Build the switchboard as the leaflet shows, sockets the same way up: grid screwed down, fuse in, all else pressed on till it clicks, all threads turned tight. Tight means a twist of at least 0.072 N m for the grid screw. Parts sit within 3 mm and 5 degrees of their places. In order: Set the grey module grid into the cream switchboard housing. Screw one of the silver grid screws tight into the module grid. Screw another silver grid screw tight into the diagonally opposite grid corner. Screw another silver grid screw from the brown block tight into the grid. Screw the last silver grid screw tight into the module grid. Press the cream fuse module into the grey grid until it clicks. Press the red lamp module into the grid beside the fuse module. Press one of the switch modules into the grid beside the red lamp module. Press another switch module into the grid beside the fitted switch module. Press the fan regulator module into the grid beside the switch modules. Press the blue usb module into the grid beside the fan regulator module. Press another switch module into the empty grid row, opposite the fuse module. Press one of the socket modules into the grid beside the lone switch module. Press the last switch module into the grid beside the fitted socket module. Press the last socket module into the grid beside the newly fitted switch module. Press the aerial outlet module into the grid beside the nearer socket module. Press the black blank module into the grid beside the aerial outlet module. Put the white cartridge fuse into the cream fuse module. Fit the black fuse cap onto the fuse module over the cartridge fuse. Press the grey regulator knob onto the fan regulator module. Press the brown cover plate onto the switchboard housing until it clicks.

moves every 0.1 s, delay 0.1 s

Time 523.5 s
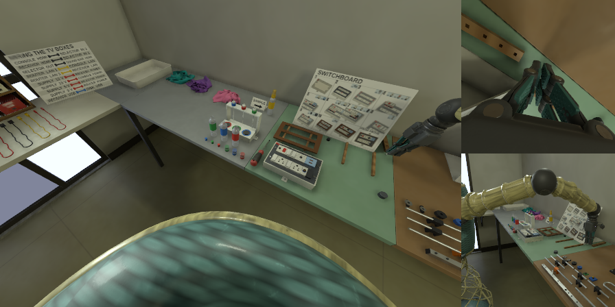C551 R688640361492600502496501400004e673537250

R453498464499466500500e507499466
R446496476498468500500e503497481
R442494492498473500500e498493499
R440493505499478501500e494489514
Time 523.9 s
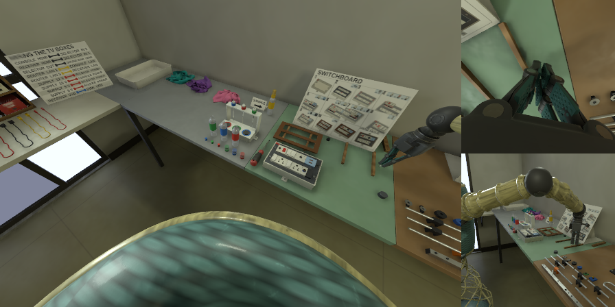C551 R666639350493600497541500409004e675535241

R440493512499481501500e491487523
R440492514499483501500e489487527
R440492515500483500500e487487530
R440492515500483500500e486487531
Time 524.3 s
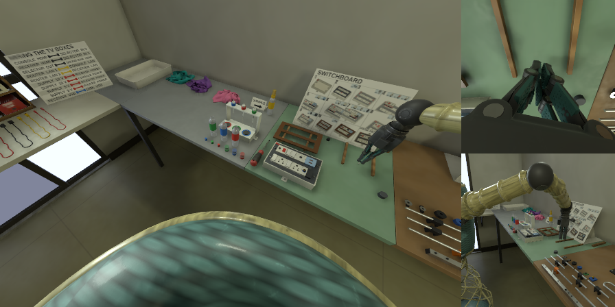C551 R641636356494600494564499423004e670529252

R440492515500483501500e484487533
R441492515500483501500e483488533
R441492515500483501500e481489535
R441492515500483501500e479490536
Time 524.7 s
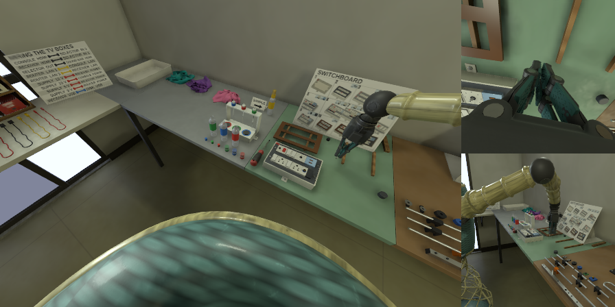C551 R616632362496600493581499442004e662523267

R441493515500483500500e477491537
R441492515500483500500e476492537
R441492515500483501500e474493537
R441492515500484501500e472493537
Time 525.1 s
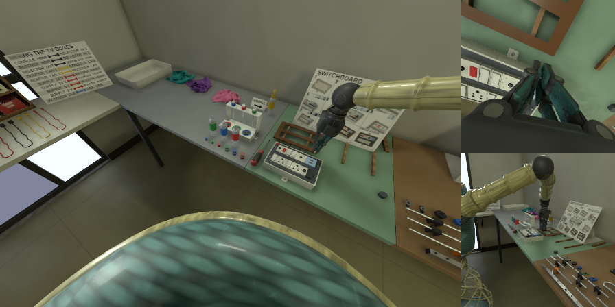C551 R591629369498600492594499465004e651519283

R441493515500484501500e470495537
R443493515501484500500e470496535
R450494513501485500500
R459495510500488501500
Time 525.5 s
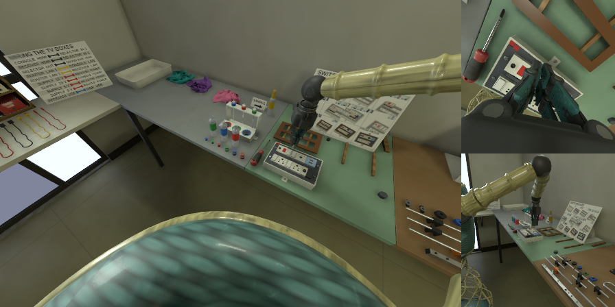C551 R567626375500600492599499488004e638517298

R473501506500492501500
R485507504500496501500
R494510502
R499510500
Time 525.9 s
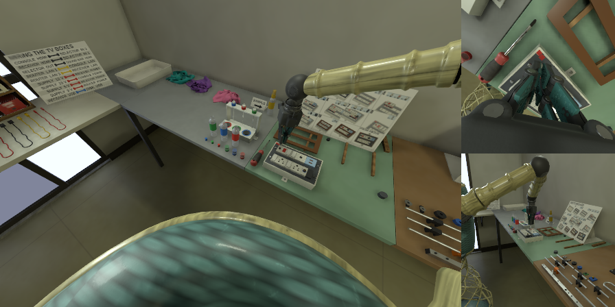C551 R559629377500600491600500495004e633518304

R500507500
hold
hold
hold
hold
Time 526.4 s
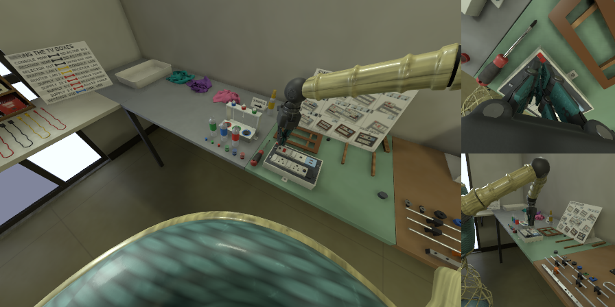C551 R559630377500600491600500495004e633519305

hold
R500500500
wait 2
R500503500
R499505500
R499506500e501505502
R499505500501499500500e502505501
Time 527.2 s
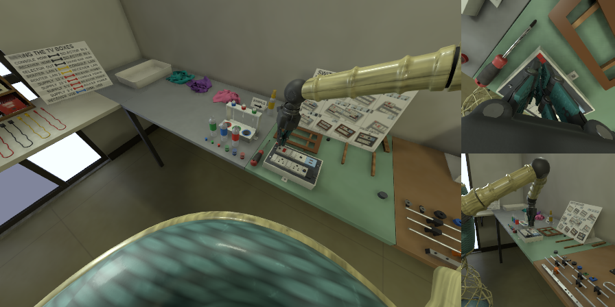C551 R559632377500600491600500495004e633520305

R500503500
hold
hold
R500501500
R500500500
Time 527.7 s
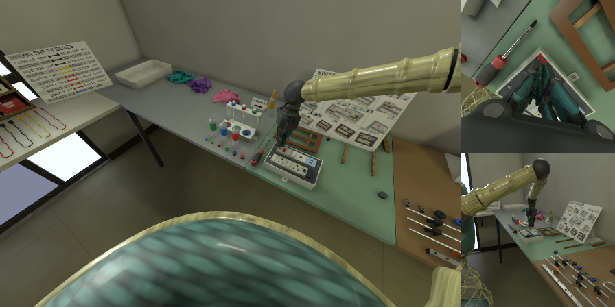C551 R559632377499600492600500496004e634520305

hold
R499501501
R499501500
hold
R500501499
R501501499
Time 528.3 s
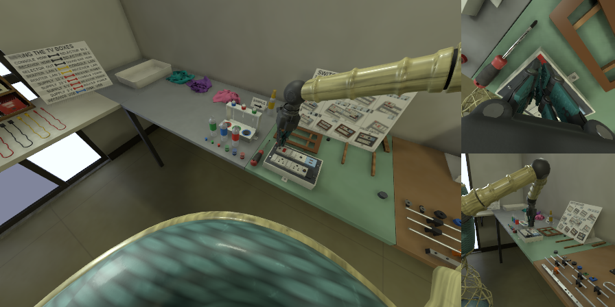C551 R558632377500600492600500496004e634520305

hold
R501501501
R500501501
R499501501
